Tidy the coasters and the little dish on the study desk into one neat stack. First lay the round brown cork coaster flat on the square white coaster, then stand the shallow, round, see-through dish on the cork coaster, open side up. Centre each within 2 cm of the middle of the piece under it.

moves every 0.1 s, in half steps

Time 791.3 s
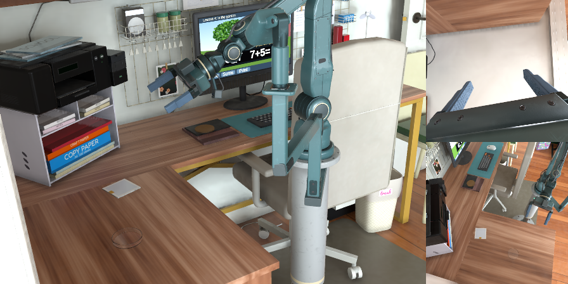C525 R462615563416543467544519412110

hold
R501504508502500501500
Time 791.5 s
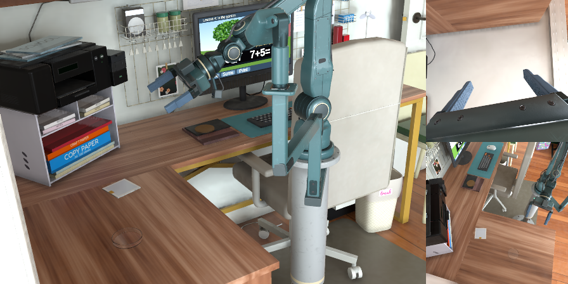C525 R462615563416543467544519412110

R501510521506498502500
R505520546515496504500
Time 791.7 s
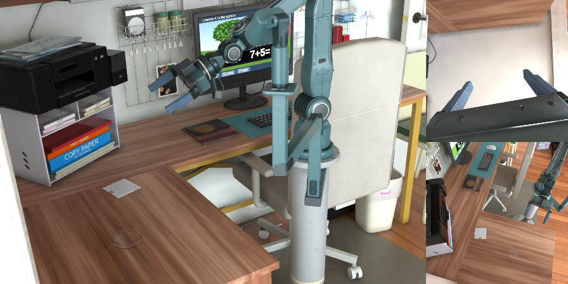C525 R462616566416543468544521413110

R507532573525492507500
R510544599534490508500
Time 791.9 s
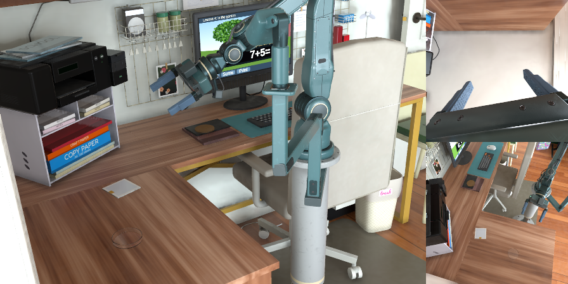C525 R463620574416544469546530417110

R510550611537488508500
R512552615538488506500
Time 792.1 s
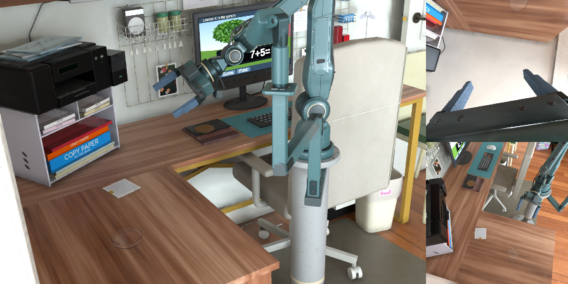C525 R464625585416546472548542423110

R511554614539488505500
R512554615540488503500
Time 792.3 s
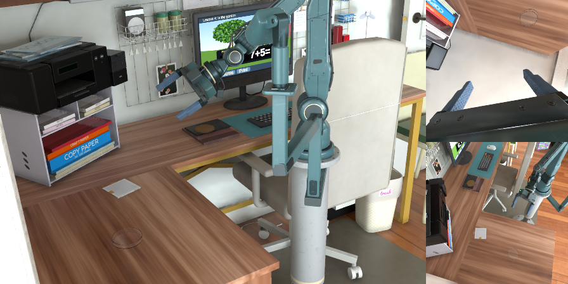C525 R465630596416548474551552431110

R512554615540488501500
R513556618541488499500
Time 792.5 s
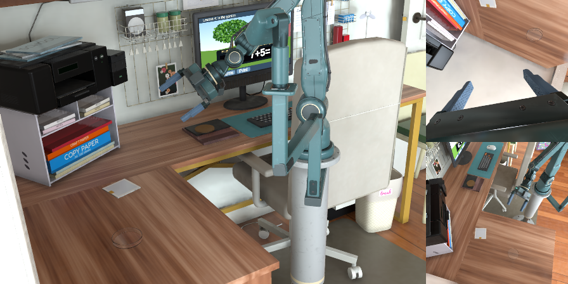C525 R466635607417551477553560441110

R511556617540488498500
R511554617541488496500
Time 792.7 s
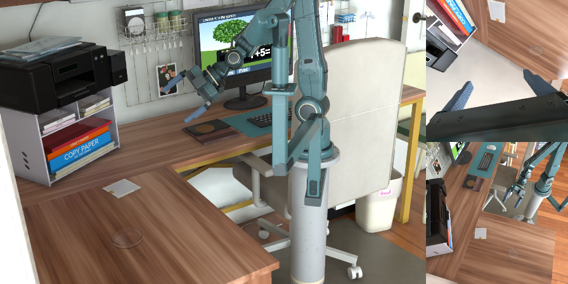C525 R468640618418554481556567451110

R513554618540488493500
R513554618540486493500
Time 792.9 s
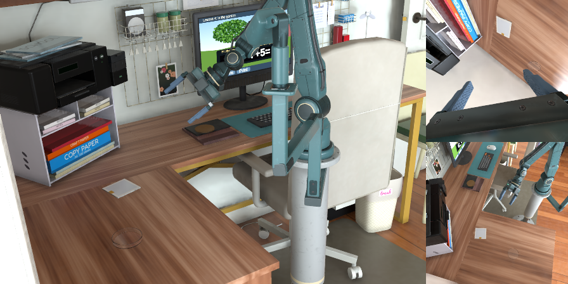C525 R469646629420558485559572463110

R514556617539488492500
R514556617539488489500
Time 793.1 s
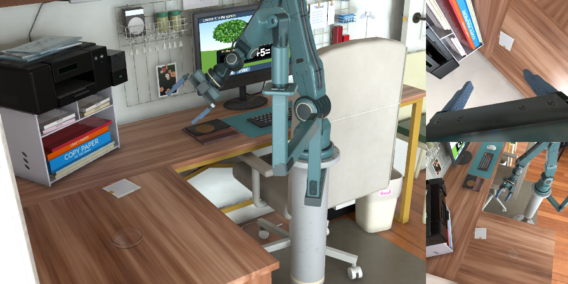C525 R470651641422562489562574475110

R515556618538488486500
R514554619538488484500
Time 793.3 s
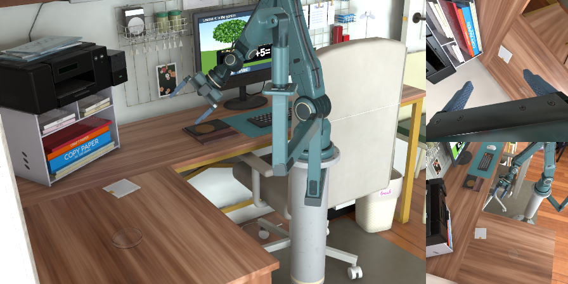C525 R471656652425566494566574487110

R514554617538488484500
R514554617536488482500
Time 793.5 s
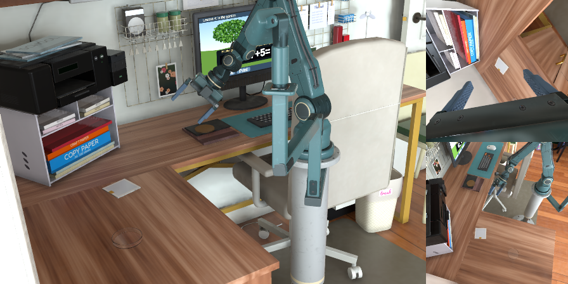C525 R473662663429571500571571499110

R515554618535488481500
R515554618533490480500
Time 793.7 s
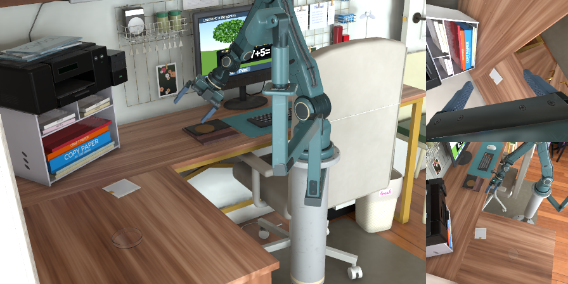C525 R474667675434575505575566510110

R517554616534490478500
R517554616533488477500
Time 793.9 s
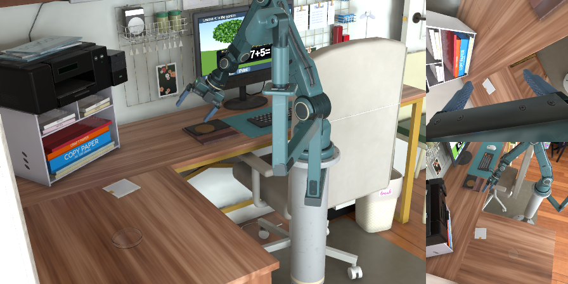C525 R476672686439579511579558520110

R517554616531488476500
R515552618530490475500
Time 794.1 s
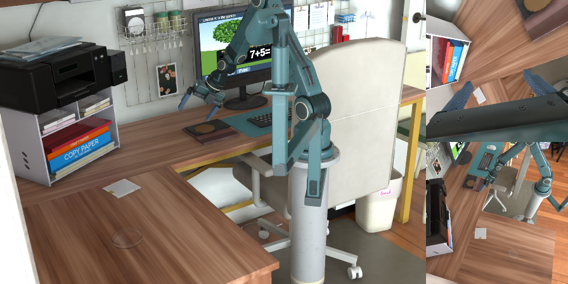C525 R477677697445582517582549529110

R517554619529490472500
R517552619528488471500
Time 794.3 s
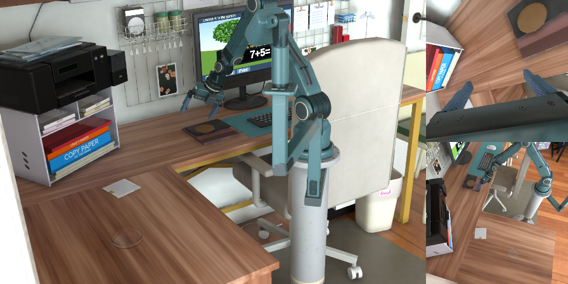C525 R479683709452585523585538536110

R518554617526488470500
R517554616526488470500
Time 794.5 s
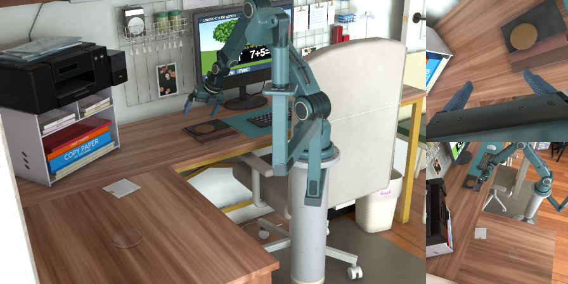C525 R481688720460587528587526543110

R518556615524488468500
R517554612520490470500
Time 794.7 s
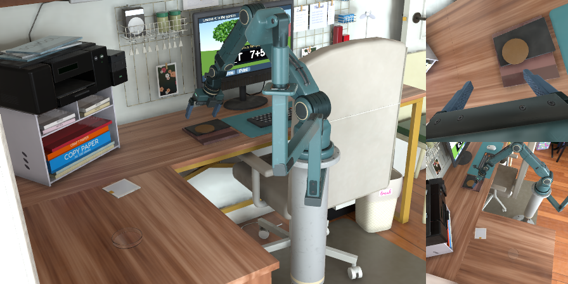C525 R482693732468589533587514548110

R517554609517492475500
R512550593512494481500
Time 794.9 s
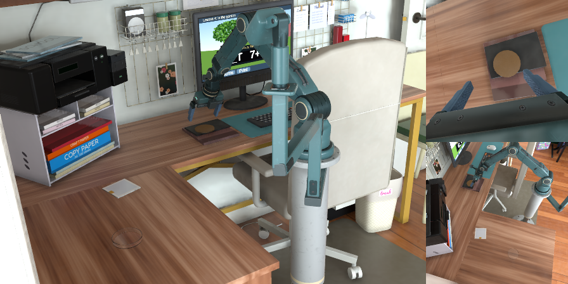C525 R484698742474589537586504551110

R509544573
R506532548504498495500
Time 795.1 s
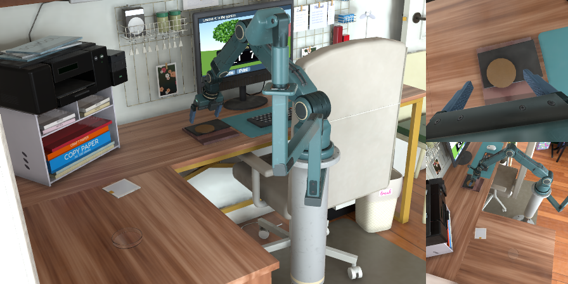C525 R485702748476589538586501551110

R505518529
R500508513
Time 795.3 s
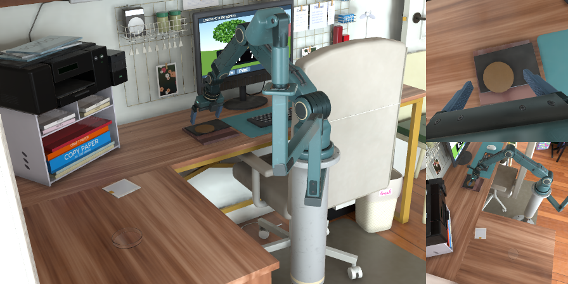C525 R485704751477589538586500552110

hold
hold
hold
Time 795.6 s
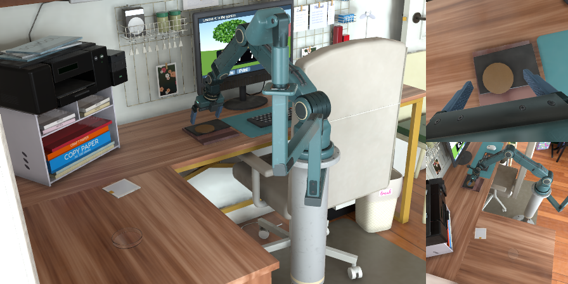C525 R485704751477589539586500552110

R496506502500500500488
R495514504
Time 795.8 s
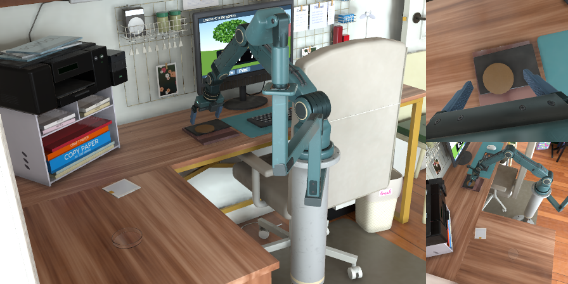C525 R485705751477589539586500552109

R492528507
R493538510
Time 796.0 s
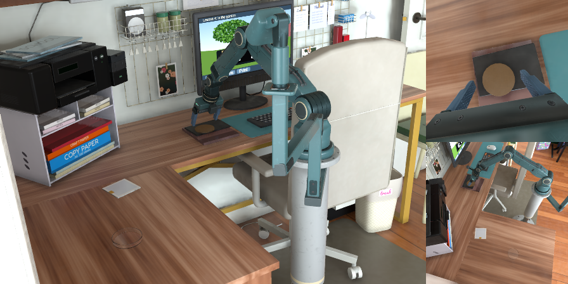C525 R484708752477589539586500552098

R494540508
R498532503
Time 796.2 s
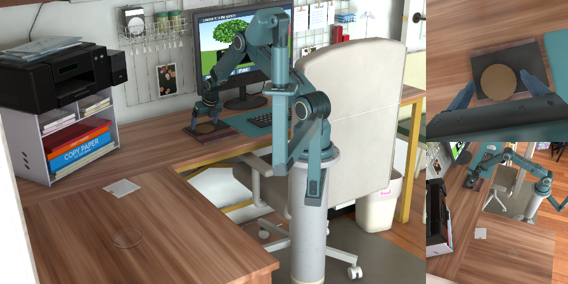C525 R484712753477589538586500552098

R499520502
R500510500
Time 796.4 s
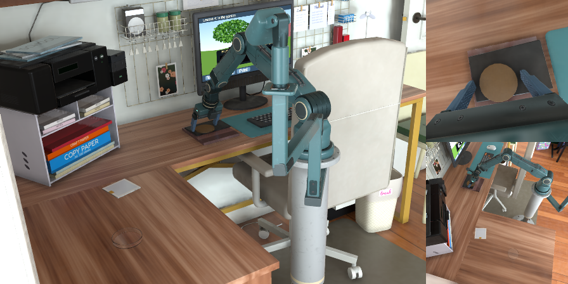C525 R483713753477589539586500552098

R500504500
hold
hold
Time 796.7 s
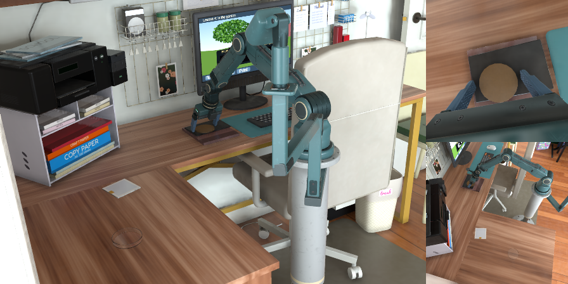C525 R484714753477589539586500552098

R500500500500500500496
hold
hold
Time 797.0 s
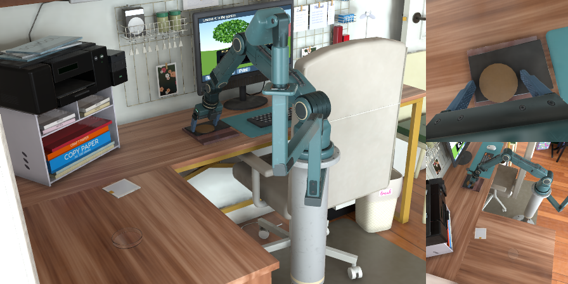C525 R483714753477589539586500552095

hold
R500500500500500500496
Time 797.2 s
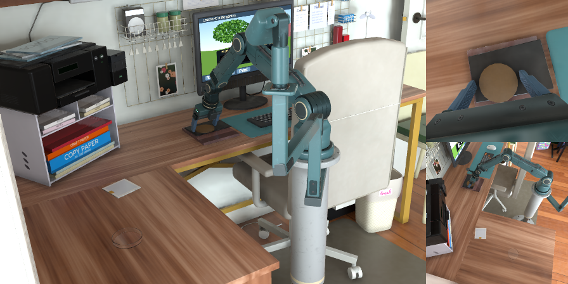C525 R484714753477589539586500552090

hold
R500500500500500500496
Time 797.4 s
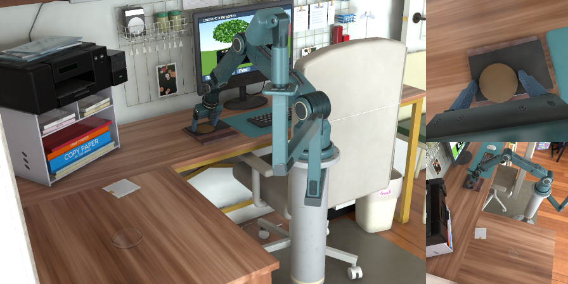C525 R483714753477589539586500552086

hold
R500500500500500500496
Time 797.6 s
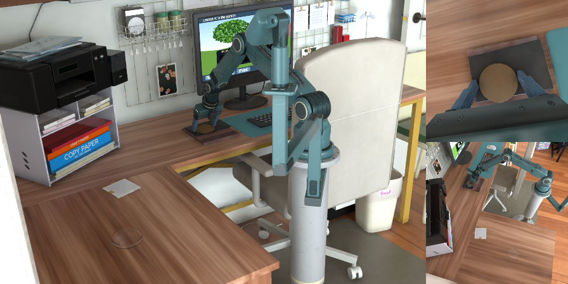C525 R483714753477589539586500552083

hold
R500500500500500500496
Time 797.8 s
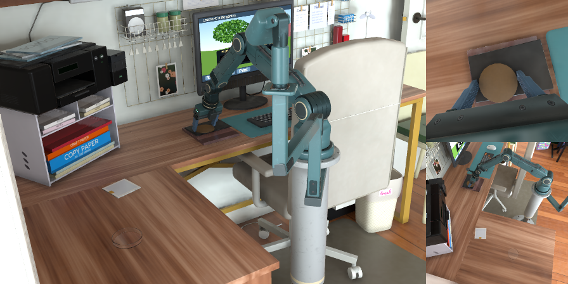C525 R483714753477589539586500552083

hold
R500494500
R500484500
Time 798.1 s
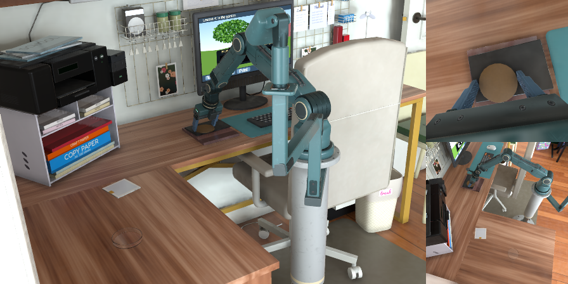C525 R484713753477589539586500552083

R496462492
R487438477500498500500
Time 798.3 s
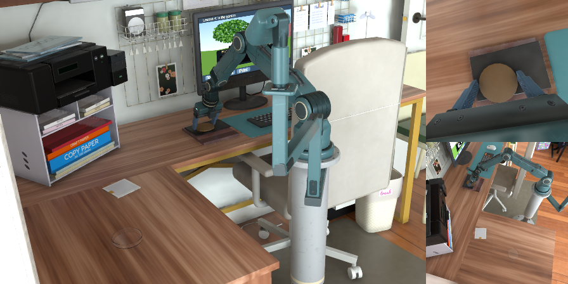C525 R483711752477589539586500552083

R471426455500494500500
R457436431500486500500
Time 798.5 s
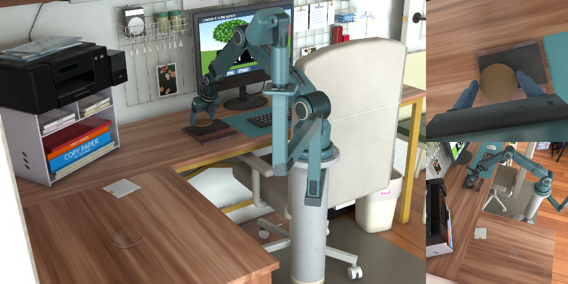C525 R481703749476589538585500553083

R443454410500480500500
R438472404500478500500
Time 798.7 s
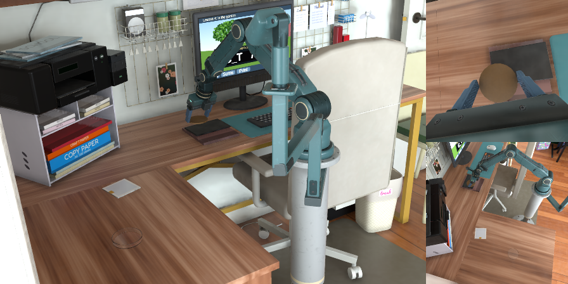C525 R476698741473589537581500558083

R436484400500478500500
R435492397500476500500
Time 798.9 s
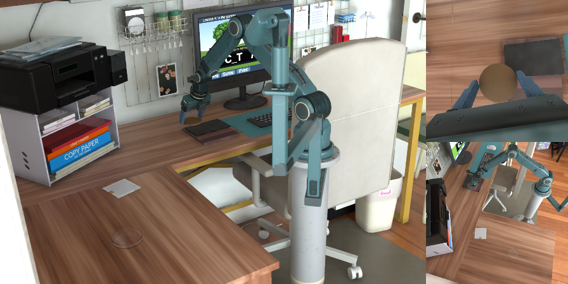C525 R470697731471589535577500564083

R434496396498476499500
R435500397498478499500
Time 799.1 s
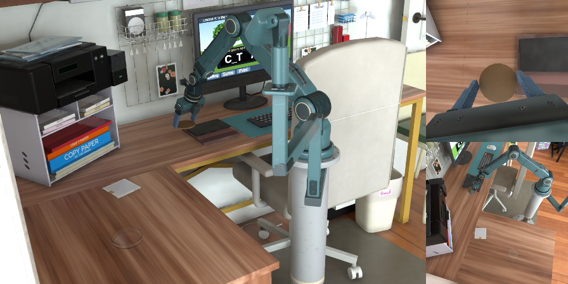C525 R463696721468589533571500570083

R435500397500478500500
R435502397500476500500
